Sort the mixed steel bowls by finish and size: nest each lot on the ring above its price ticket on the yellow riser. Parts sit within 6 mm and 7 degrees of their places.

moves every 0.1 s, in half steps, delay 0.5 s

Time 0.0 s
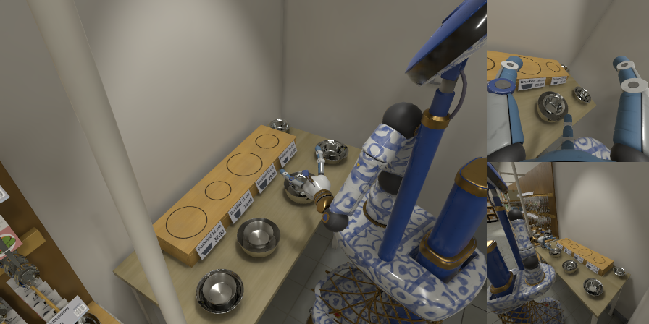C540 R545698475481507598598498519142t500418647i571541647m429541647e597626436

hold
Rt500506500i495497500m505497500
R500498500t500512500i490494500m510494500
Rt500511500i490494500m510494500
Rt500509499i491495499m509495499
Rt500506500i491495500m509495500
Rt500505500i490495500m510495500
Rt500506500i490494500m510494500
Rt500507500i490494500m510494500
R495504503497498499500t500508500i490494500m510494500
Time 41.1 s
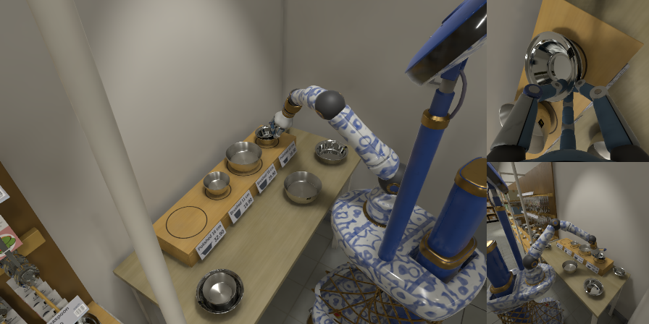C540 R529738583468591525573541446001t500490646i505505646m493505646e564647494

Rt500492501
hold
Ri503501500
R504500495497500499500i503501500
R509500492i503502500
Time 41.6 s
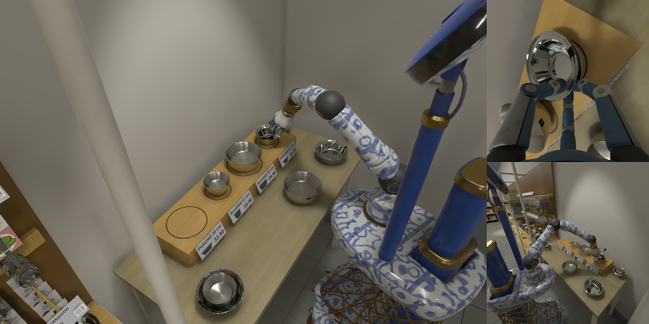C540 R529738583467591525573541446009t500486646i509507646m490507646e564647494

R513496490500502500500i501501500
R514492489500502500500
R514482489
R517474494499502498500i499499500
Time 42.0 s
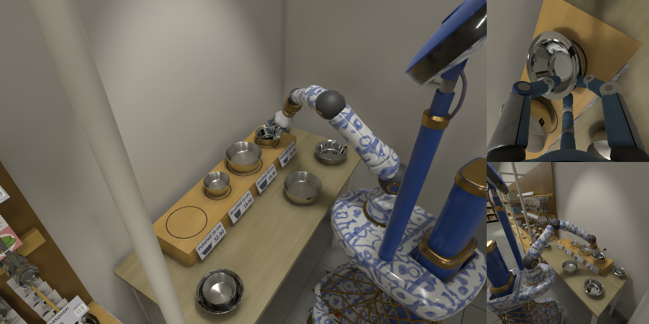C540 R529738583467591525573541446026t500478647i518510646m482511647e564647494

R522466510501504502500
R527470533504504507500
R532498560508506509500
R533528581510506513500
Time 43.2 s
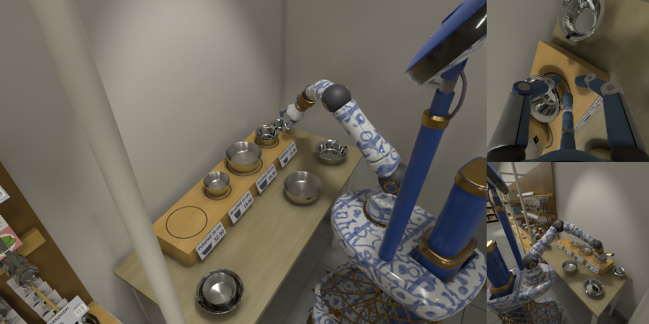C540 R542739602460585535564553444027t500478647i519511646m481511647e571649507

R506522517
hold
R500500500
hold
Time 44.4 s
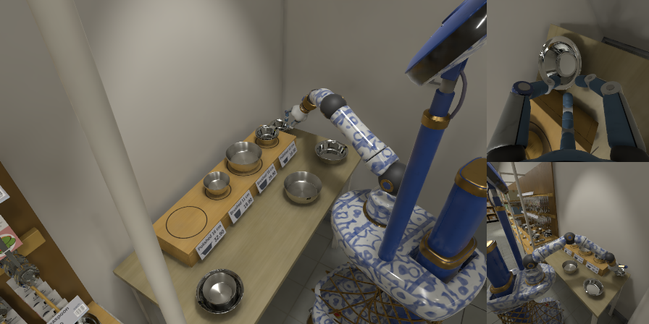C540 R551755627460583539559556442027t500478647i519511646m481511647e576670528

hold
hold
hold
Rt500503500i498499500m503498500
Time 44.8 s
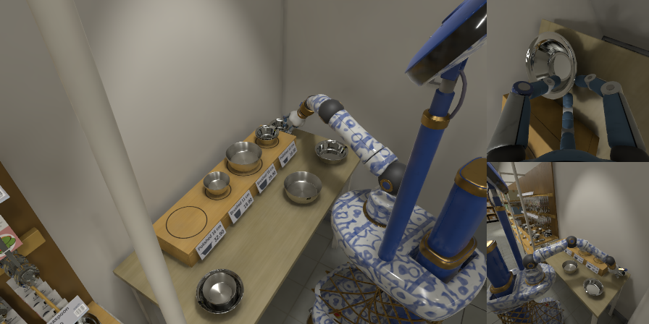C540 R548764629461583539560555442027t500478647i519511646m481511647e575678531

Rt500506500i496498500m505497500
hold
Rt500506500i496498500m505497500
Rt500506500i496498500m505497500
Rt500506500i496498500m505497500
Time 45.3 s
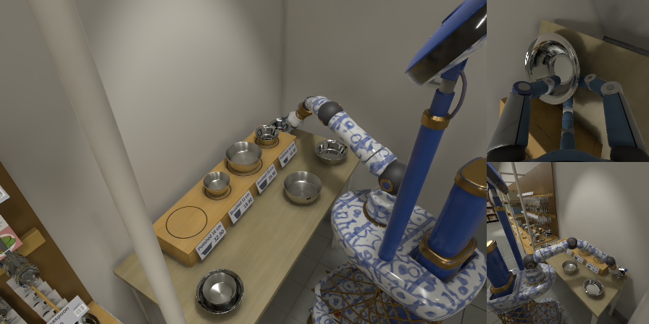C540 R547766630461583539559555442027t500478647i519511646m481511647e575680531

Rt500506499i496498500m506497499
Rt500506500i496497500m506497499
Rt500501500i496497500m501499499
Rt500504498i495497498m505496497
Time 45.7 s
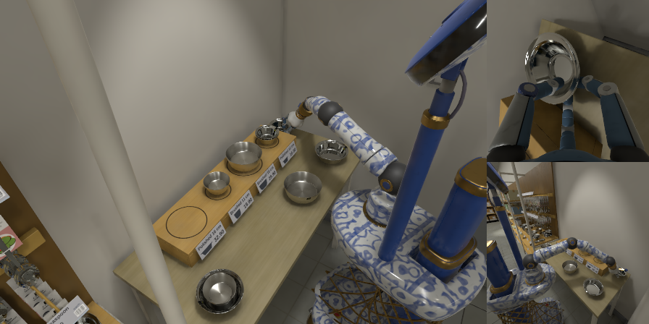C540 R547766630461583539559555442015t500485647i515508646m487508647e575680531

Rt500513492i485491490m515490490
Rt500522486i477486481m524485481
R500496500t500524484i477485480m524484479
R500474500t500523485i476485480m525484478
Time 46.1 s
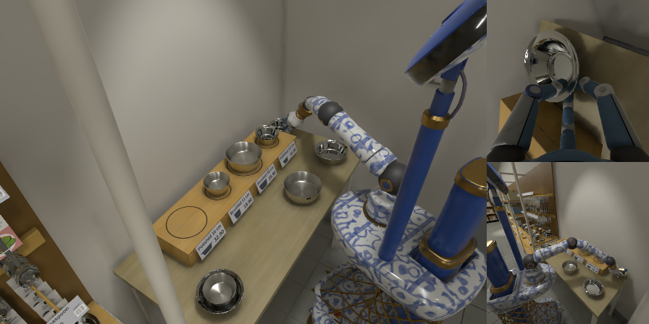C540 R547766630461583539559555442005t500491648i511507647m492506647e575680531

R500448500i477485481
R501422497
R498404492500498500500m524484479
R492398479
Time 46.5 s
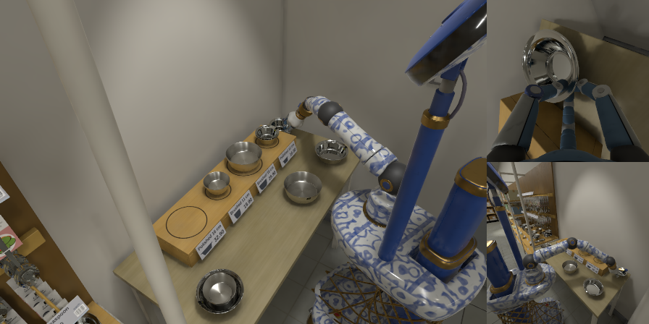C540 R547766630461583539559555442000t500492646i506505645m495505645e575680531

R489402467501498502500
R480414447501496502500
R473430428500494500500
R467446415500492500500
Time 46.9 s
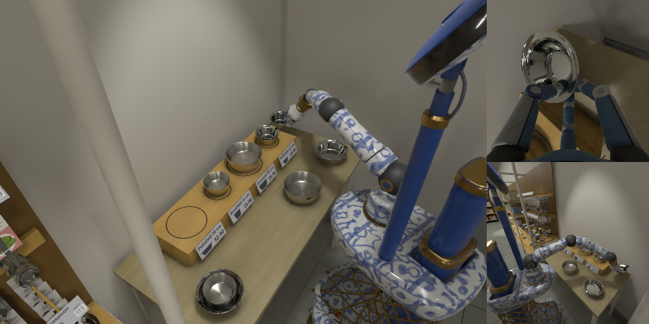C540 R547753630461583539559555442000t500492646i506505644m496505645e575674529

R464456410500492500500
R465460407497492499500e489446425
R464462405496492498500
R461470404495492496500
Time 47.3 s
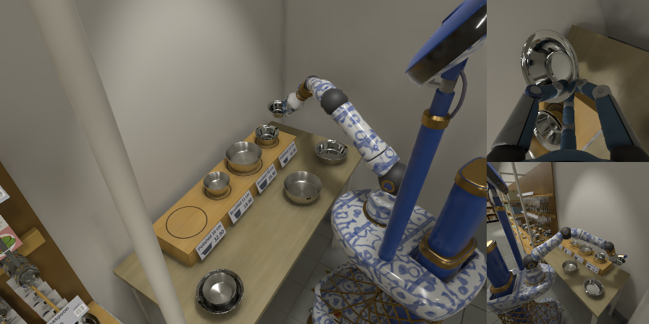C540 R544733621459583539560557444000t500492646i506505644m496505645e574660520

R464484410497492495500
R475512436498494497500
R485532464
R494526487497498499500
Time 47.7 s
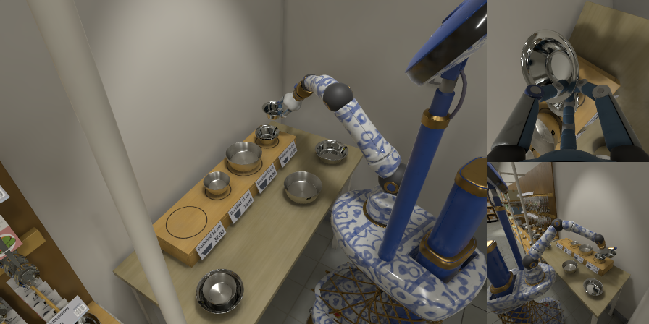C540 R536723601457583536563556447000t500492646i506505644m496505645e572646503

hold
R502500499
hold
R500500500499500498500
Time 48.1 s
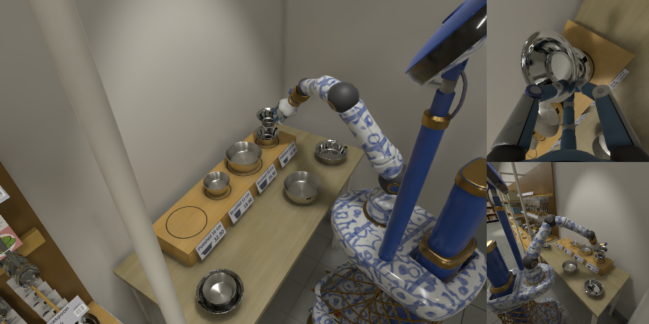C540 R530722584457584533567554449000t500492646i506505644m496505645e572638490

R498506501495500496500
R494514501492500491500
R492524502486500485500
R491532501484500482500
R496540500487500487500
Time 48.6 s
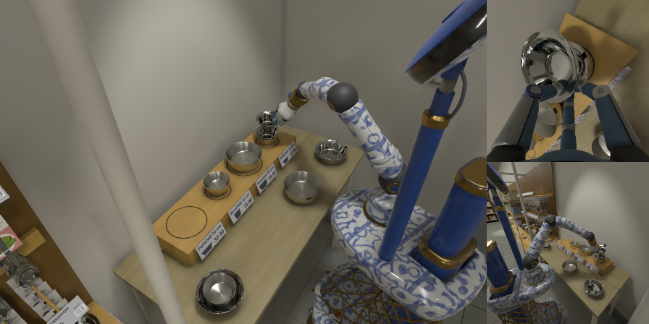C540 R529725583457585532568553449000t500492646i506505644m496505645e571638490

R498540501493500492500
R500528500
R499518498
hold
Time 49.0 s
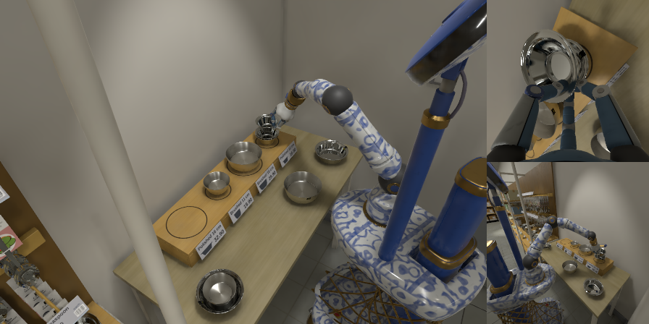C540 R529728583463589526571545446000t500492646i506505644m496505645e567643492

hold
hold
hold
R500500500
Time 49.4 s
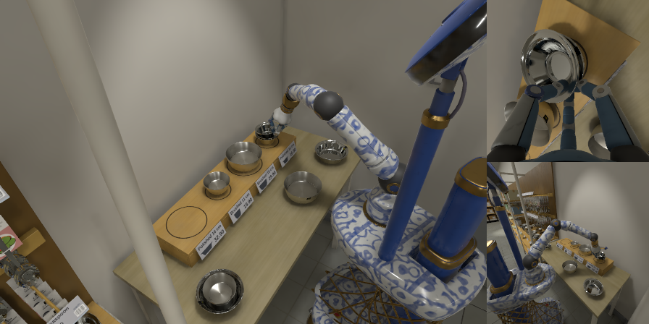C540 R528736583470593520574536443000t500492646i506505644m496505645e563649496

Rt500512494i488492492m513491491
R500498500t500501500i499500500m501500500
Rt500499500i501500500m499500500
R502496499t500499500i501501500m499501500
Rt500498499i501500499m498501499
Rt500498499i502501499
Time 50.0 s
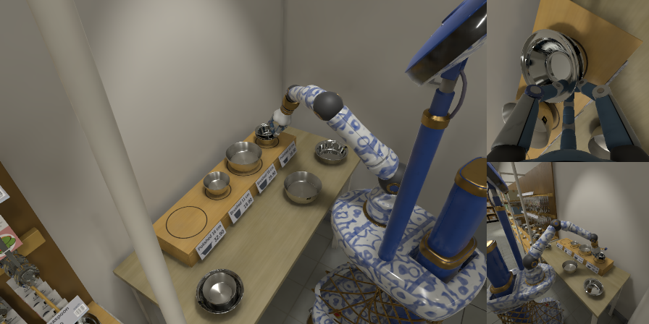C540 R528737583470593521574536443000t500492646i506505644m496505645e563649496

Rt500490499i508504500m492504500
Rt500489500i511505501m489505501
hold
Ri506502501m494502501
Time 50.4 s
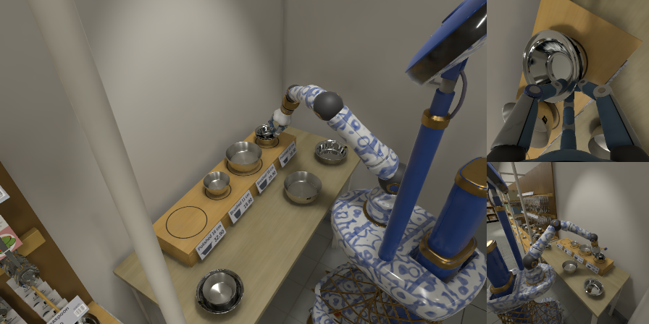C540 R528736583470593521574536443003t500490647i508507645m494506646e563649496

Rt500500501i504501502m497500501
R503500498t500502500i501500501m500499500
R509498495500502500500t500506498i495497499m506496498
R511498491503504501500t500511495i488494495m513493494
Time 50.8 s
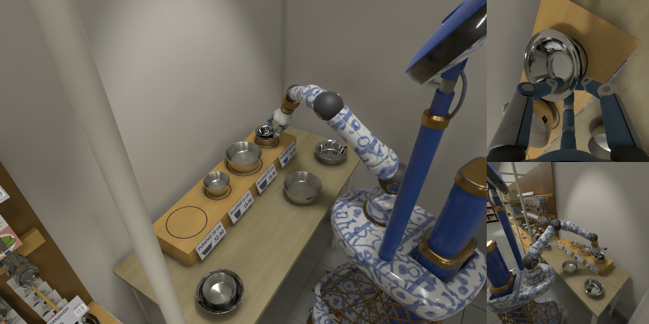C540 R528736583470593521574536443018t500482646i514510645m488509645e563649495

R512496488503504501500i489494495
R512488488t500496502i503502502m495503502
R514480489500502500500t500492504i508504504m490505505
R519468481503500501500
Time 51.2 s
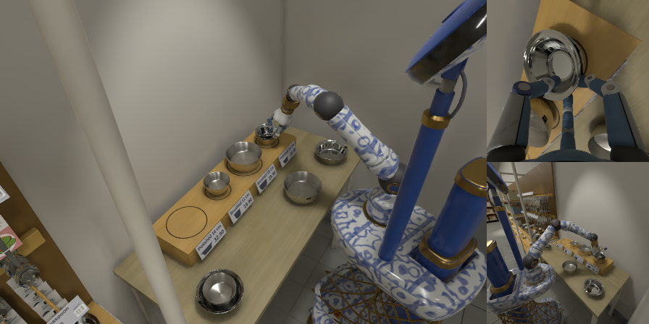C540 R529736583470593521574536443026t500479647i518510646m482510646e563648495

R527454472504496502500m496502502
R536466459504486507500
R543496448504476507500
R549516442504470507500
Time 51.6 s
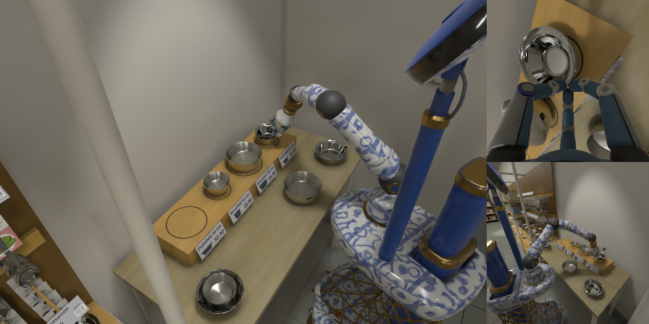C540 R531734580470593523572537442012t500485645i512507644m489507644e565644492

R548522440504466507500
R550524439504466507500
R550524439501466506500
R550524439502464503500
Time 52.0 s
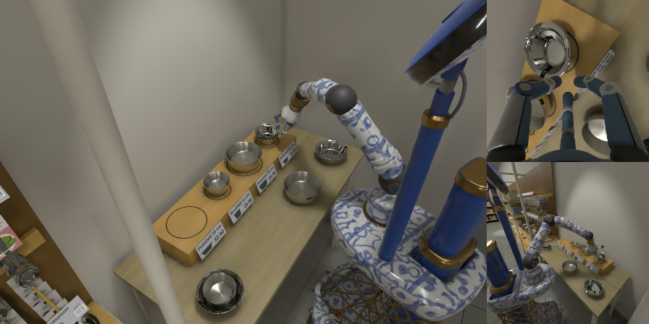C540 R537728574466591524574541446024t500480647i517510646m483510647e572637487

R549526438501464502500e528490500
R549526438500464500500e519494500
R547524439501464497500
R548524440500466493500
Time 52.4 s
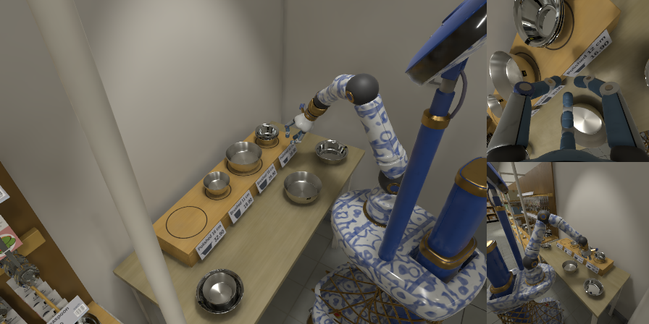C540 R548733559454587516582548470024t500480647i517510646m483510647e588627485

R547524439499466491500
R548526440499466491500
R545526443499466491500
R538528451498470492500
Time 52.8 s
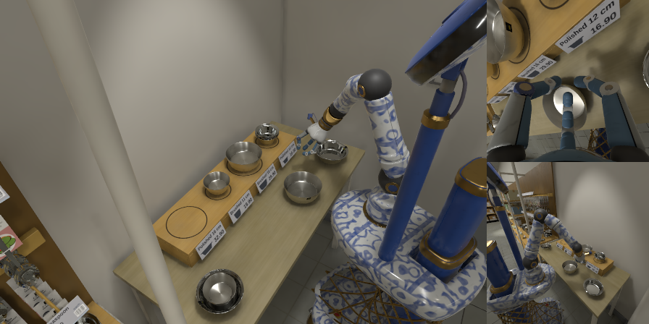C540 R557737547450586506586551490024t500480647i517510646m483510647e593625485

R528532465499480494500
R516526481500488496500
R506512491
hold
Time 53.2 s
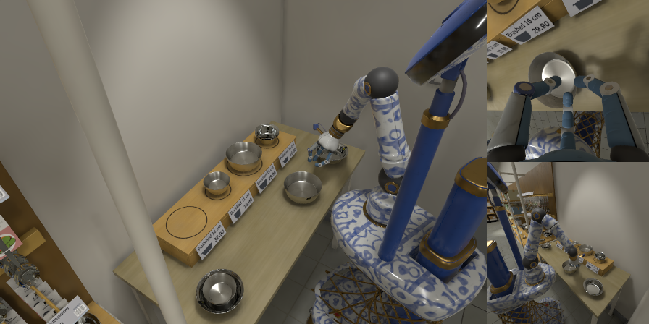C540 R568742533453588494587547513024t500480647i517510646m483510647e598624484

hold
R500502500
R497518499
R495534499
